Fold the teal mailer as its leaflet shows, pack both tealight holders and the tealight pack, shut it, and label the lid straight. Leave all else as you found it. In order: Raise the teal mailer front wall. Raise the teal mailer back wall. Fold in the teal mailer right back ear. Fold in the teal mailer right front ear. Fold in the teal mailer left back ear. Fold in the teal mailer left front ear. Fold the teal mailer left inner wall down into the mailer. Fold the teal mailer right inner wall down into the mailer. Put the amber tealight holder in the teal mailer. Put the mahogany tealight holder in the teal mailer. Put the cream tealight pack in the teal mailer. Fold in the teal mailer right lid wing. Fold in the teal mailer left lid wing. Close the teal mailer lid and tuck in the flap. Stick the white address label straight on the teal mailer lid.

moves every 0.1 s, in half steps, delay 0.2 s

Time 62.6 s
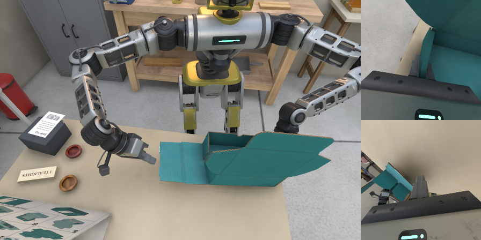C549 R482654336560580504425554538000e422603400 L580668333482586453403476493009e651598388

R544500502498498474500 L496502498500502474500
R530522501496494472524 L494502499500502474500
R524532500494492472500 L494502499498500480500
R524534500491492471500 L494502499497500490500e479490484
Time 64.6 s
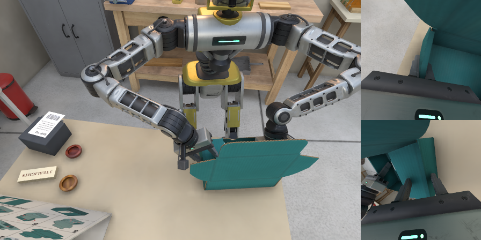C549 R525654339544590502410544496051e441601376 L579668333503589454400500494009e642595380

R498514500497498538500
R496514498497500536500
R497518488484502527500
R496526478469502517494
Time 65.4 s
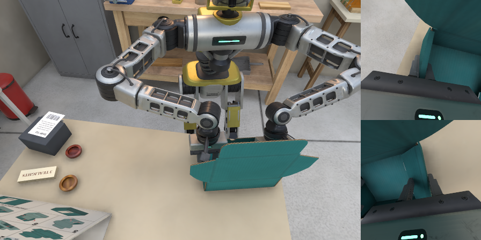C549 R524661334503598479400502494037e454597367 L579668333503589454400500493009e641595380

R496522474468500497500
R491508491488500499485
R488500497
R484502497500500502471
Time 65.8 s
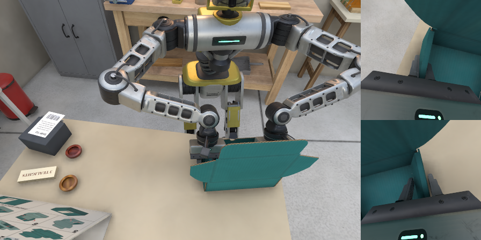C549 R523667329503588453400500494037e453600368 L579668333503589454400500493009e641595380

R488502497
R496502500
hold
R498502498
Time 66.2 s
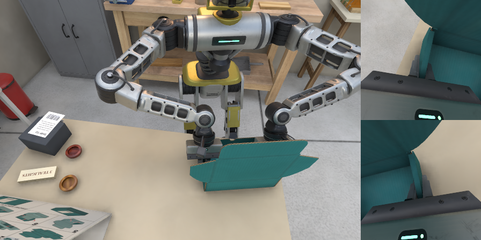C549 R521667328503588453400500494009e451600369 L579668333503589454400500493009e641595380

hold
R498502498500502500500
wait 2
R498512498500502500508
R498520498
R498530500500502500508
R498536500502502502508
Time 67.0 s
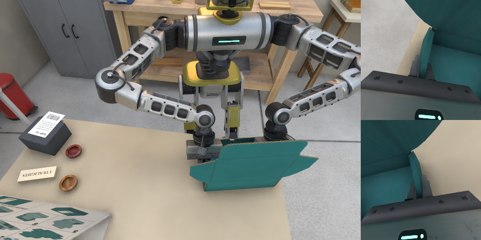C549 R521667328503588453400500494009e451600369 L579668333503589454400500493009e641595379

R496538500
R496538500
R496538498
R496534498
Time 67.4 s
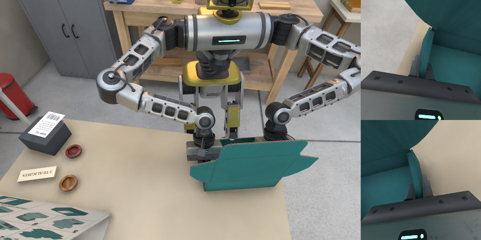C549 R521669329503589454400500494010e452601369 L579668333503589454400500493009e641595379

R498518498
R498504498
R498500498
hold
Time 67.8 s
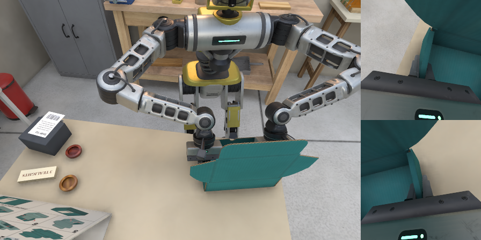C549 R521669329503589455400500494010e452601369 L579668333503589454400500493009e641595380

hold
hold
R498502496496502500524 L502502498498500500525
hold
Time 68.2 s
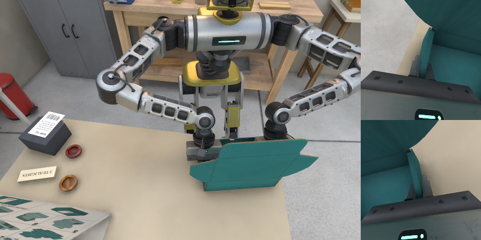C549 R521669329503589454400500494010e451601369 L579668333503589454400500493009e641595380

hold
hold
R500490502 L500492502
R499466508 L501470506
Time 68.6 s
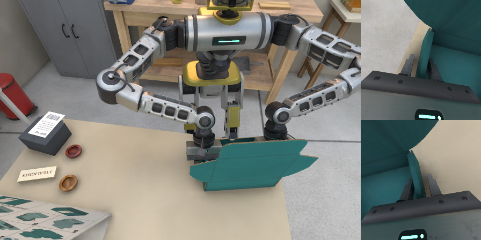C549 R521668328502588453400500495034e452601369 L579668333503588453400500493034e641595380

R499436514e490458503 L499438512
R500412518 L499416516
R483418513502504500540 L511420515
R454446506504512498540 L533444509
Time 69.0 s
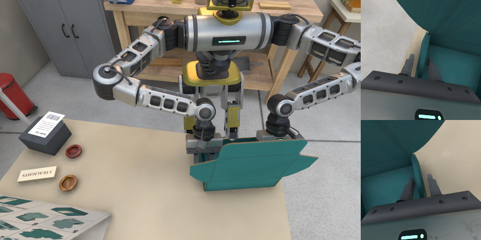C549 R521656331502588453400500495034e450594369 L579656335503588453400500493034e644589381

R423470496504522498539 L559466505500502500500
R397478491506532498500 L584478501
R383480490506536498500 L586486499500502500500
R377482488506538496500 L566492498
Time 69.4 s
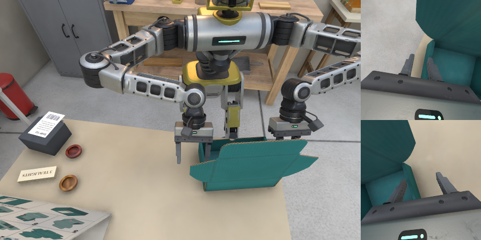C549 R505647331497590456401502511084e439590378 L591647337502588453400499494034e654585392

R375484488508538495500 L538494499
R377484488508538497500
R377486488506538498500
R377492490506536498500
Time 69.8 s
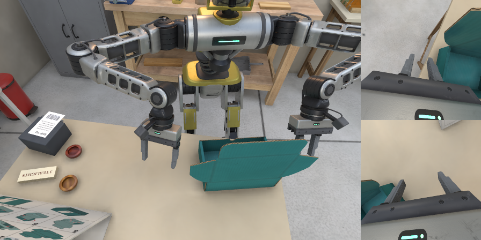C549 R478643328488592463408503538084e426590391 L600645337502588453400499495034e660585399

R377500490506536498500
R377508490506538498500
R377512490506538498500
R379516490506538496500e494498519
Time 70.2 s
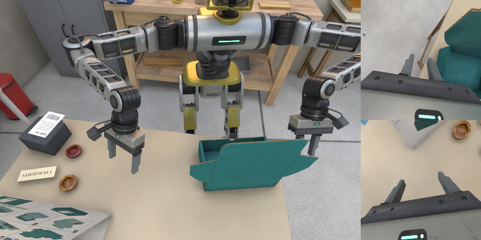C549 R451642326481594471422503562084e421591402 L600646337502588453400499494034e660585399

R379518490506538496500
R379518488506536498500
R383522492508534497500
R391528491506534498500
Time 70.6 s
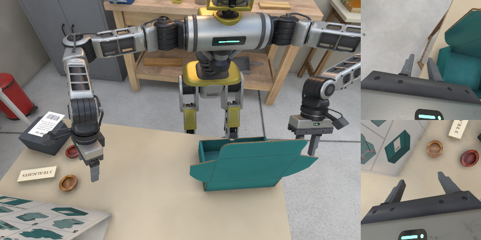C549 R425646324478596482443502582084e419592404 L600646337502588453400500494034e660586399

R417544493504526498500
R455564496502514500500
R484568497500506502500
R496554498
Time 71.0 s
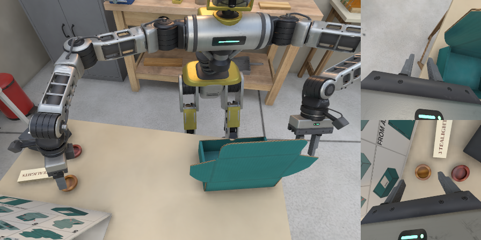C549 R407656323477597490459500591084e421594401 L600646337502588453400500494034e660586399

R500532498 L502500500
hold
R502502500
hold
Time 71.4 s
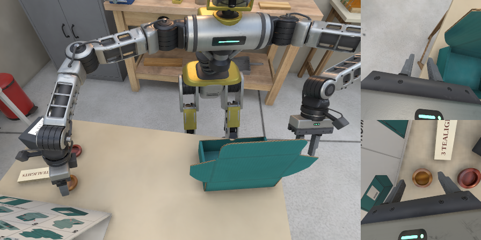C549 R406663323476597490460500592084e422596399 L600646337502588453400500494034e660586399

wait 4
R500498500
hold
hold
hold
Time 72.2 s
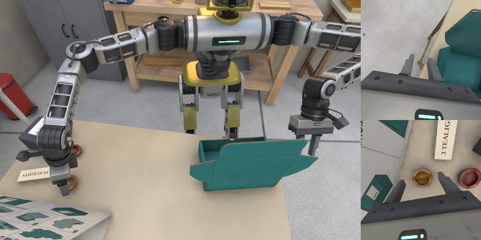C549 R406663323476597490460500592084e422596399 L600646337502588453400500494034e660586399

R500518502
R500534504500500500488
R500534504
R500524502
R500512500
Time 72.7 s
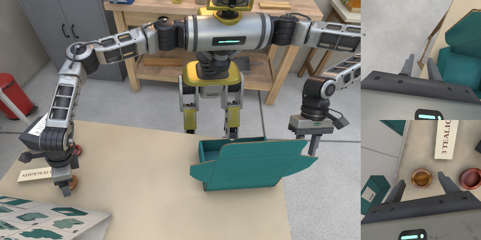C549 R406668323476597490460500592073e422598399 L600646337502588453400500494034e660586399

hold
hold
R500500500500500500460
R500500500500500500460
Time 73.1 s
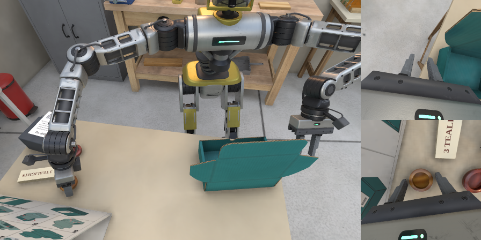C549 R406670323476597490460500592072e422598399 L600646337502588453400500494034e660586399

R500500500500500500460
R500500500500500500490
R500500500500500500490
R500500500500500500490
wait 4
R500474500
R504448502500498500500
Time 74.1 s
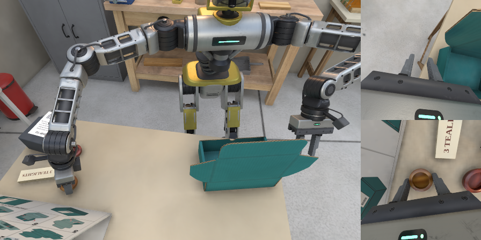C549 R406670323476597490460500592057e422598399 L600646337502588453400500494034e660586399

R529442506500492500500
R557452511500486500500
R588466517500480500500
R608480523500474500500e493488515
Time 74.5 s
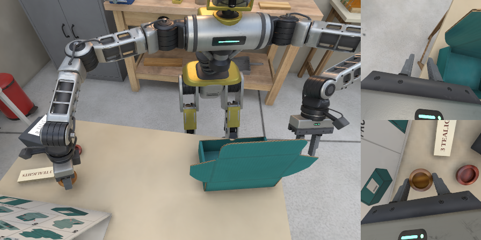C549 R413659325477596488455500589057e420595403 L600646337502588453400500494034e660586399

R618488524502472500500
R621490526502472498500
R621490526502470498500
R621488526502470500500
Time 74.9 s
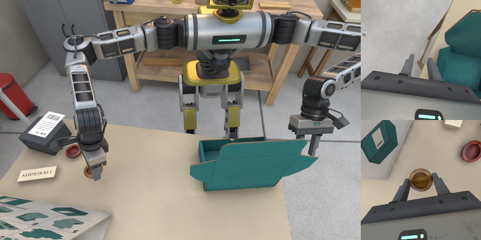C549 R437655330479596484438500578057e419594404 L600646337502588453400500494034e660585399

R622488524500470500500e515492469 Le498500500
R620488522500470498500e521490460
R620488518500470498500e530490449
R624488514502472500500
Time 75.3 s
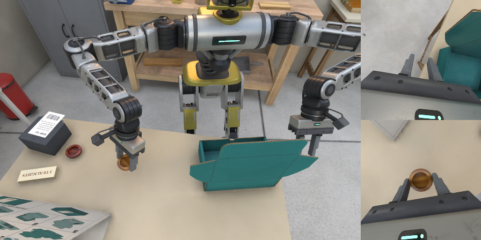C549 R463653335483596479422500562057e422592398 L600646337502588453400500494034e660585399

R623488506502472500500
R622488498500470498500
R622488492500470498500
R623488488500472500500
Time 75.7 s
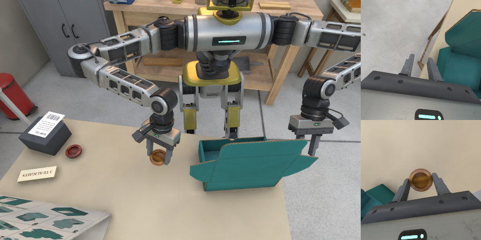C549 R490650337488597477410500544057e433591383 L600646337502588453400500494034e660585399

R623488486500472500500
R623486484500470498500e589486442
R621486484500470498500
R621486484500470500500
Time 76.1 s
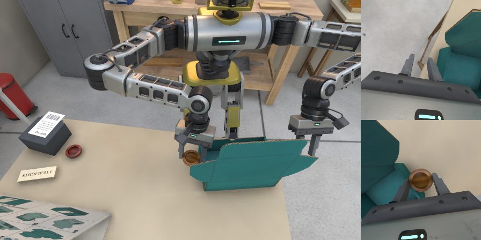C549 R517647334494597475403500523057e452589369 L600646337502588453400500494034e660585399

R623488486500470500500
R619492486498472498500
R599506488498478498500
R571526490500484498500
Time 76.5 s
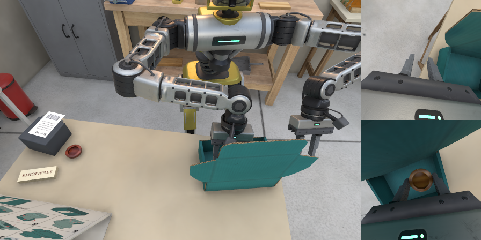C549 R543645330499597474400499501057e473588361 L600646337502588453400500494034e660585399

R538560495500490498500
R514586497
R500588498
R498572500
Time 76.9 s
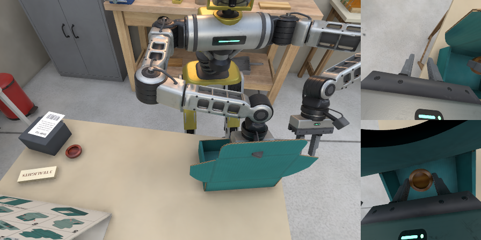C549 R554656329502597475400500493057e483594359 L600646337502588453400500494034e660585399

R498550502
R500532500500500500513
R500516500
hold
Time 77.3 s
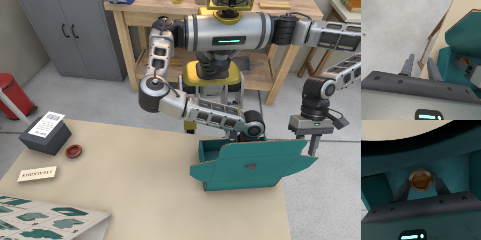C549 R554668329502597474400500493062e483601359 L600646337502588453400500494034e660585399

hold
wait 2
R500472500
R500442500
R500414498
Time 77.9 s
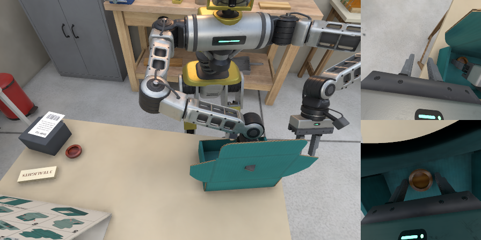C549 R553669329502597475400500493070e483600359 L600646337502588453400500494034e660585399

R494400501500502502514
R474416504500506502500
R449448508500512500500
R415478511500522500500
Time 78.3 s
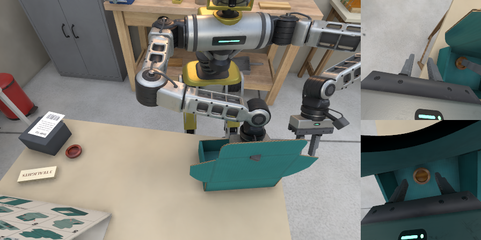C549 R552650329501597474400500494084e480590359 L600646337502588453400499494034e660585399

R391496517500530500500
R379504518500532500500
R375504519500532500500
R375504521502532502500
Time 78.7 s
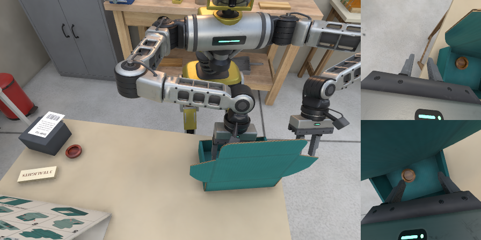C549 R533645332497596474401500512084e461588364 L600646337502588453400499494034e660585399

R377504520502532502500
R377504518500534500500
R375504521500534500500e418498571
R377504520502532502500
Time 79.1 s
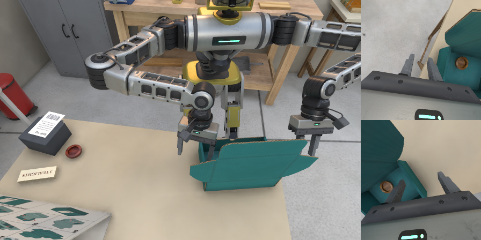C549 R506646336491597476406500535084e440589376 L600646337502588453400499494034e660585399

R379502520500532502500 L500500500
R377504520500532502500
R375504521500532500500
R377502518500532500500
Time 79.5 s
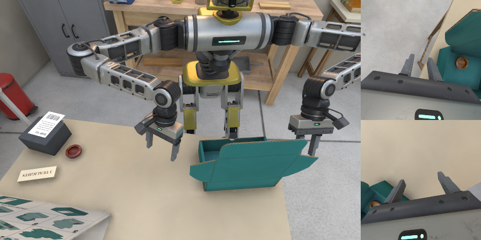C549 R479647341485597478418500557084e425590394 L600646337502588453400499494034e660585399

R377502520500532500500
R377504520500532502500
R377504520500532502500
R379502520500532500500
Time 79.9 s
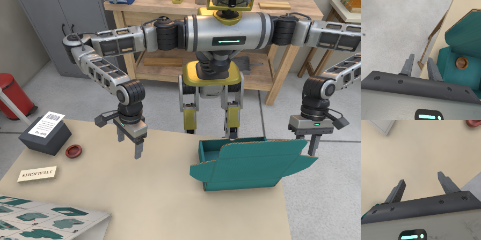C549 R452647345481597483434501575084e416593413 L600646337502588453400499494034e660585399

R379502520500534500500
R379502520500534500500
R379504520500532502500
R385510520500530502500
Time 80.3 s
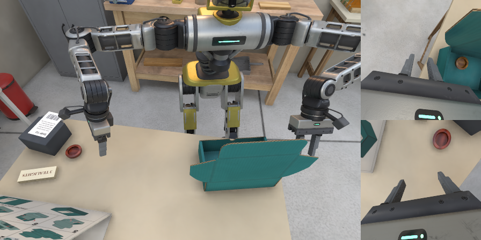C549 R425648350477597488455500589084e414594426 L600646337502588453400499494034e660585399

R399520517500526500500
R435544510500516500500
R470566507500508502500
R492562501
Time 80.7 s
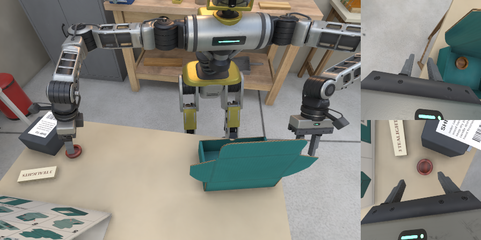C549 R402651354476597493474501597084e413595430 L600646337502588453400499494034e660585399

R500542500
R502520500500500500500
hold
R500500498
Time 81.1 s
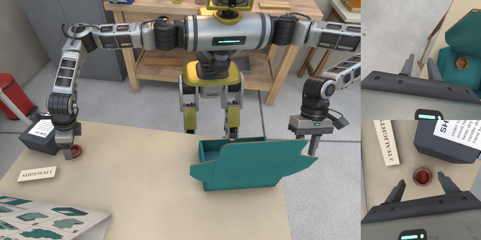C549 R400663354475597494476500597084e413595428 L600646337502588453400500494034e660585399

hold
hold
hold
R496516504
R495532506500500500488
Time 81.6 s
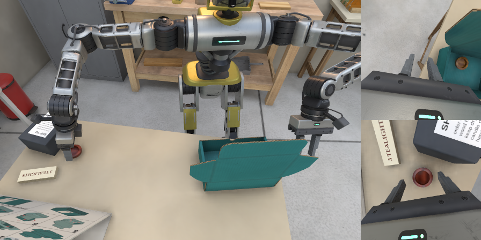C549 R400663354475597494476500597084e414595428 L600646337502588453400500494034e660585399

R495534506
R498526502
hold
R500504500
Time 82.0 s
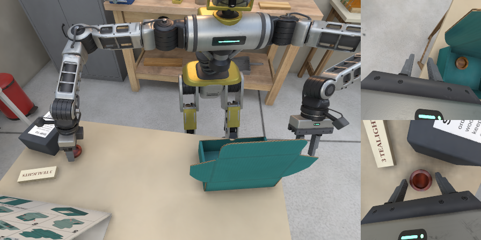C549 R399669355475597494476500597072e414595428 L600646337502588453400500494034e660585399

hold
R500500502500500500460
R500500500500500500460
R500500500500500500460
R500500500500500500490
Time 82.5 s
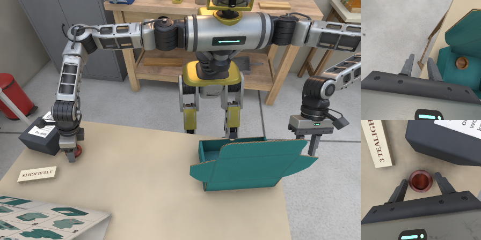C549 R399670355475597494476500597070e414595428 L600646337502588453400500494034e660585399

R500500500500500500490
R500500500500500500490
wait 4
R500472500
R506444499500498500500
R534436499500492500500
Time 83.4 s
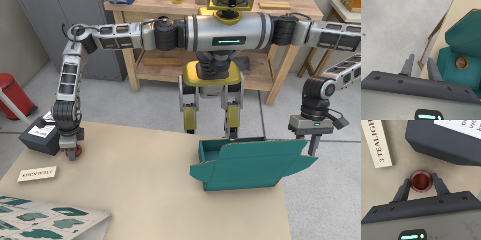C549 R399668355475597494476500597056e414595428 L600646337502588453400500494034e660585399

R566446494500484500500
R596458492500476500500
R618468490502470500500
R626474491502468500500
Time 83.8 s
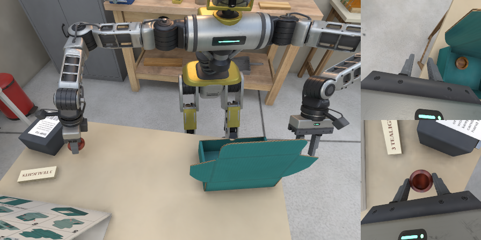C549 R412656354476597491465500594056e413594430 L600646337502588453400500494034e660585399

R626476491500468500500
R626476491500468498500
R628474491500468498500
R628474491500468498500e514496427
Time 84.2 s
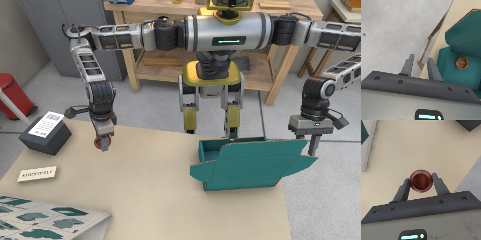C549 R440650352478596485444500583056e414595422 L600646337502588453400500494034e660585399

R626476491500468500500e523490418 Le500498500
R626478491502466500500e532490409
R626480489502466500500e544490402
R628486491500468500500e552490401
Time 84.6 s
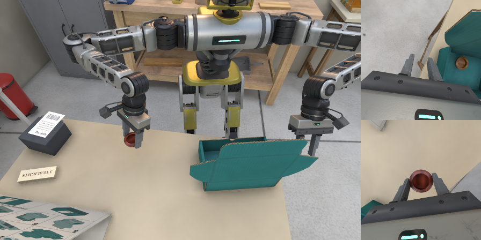C549 R467645350482597481425500566056e419593405 L600646337502588453400500494034e660585399

R630492491500468498500
R630496491500468498500
R628500491500468498500
R628502491500466500500
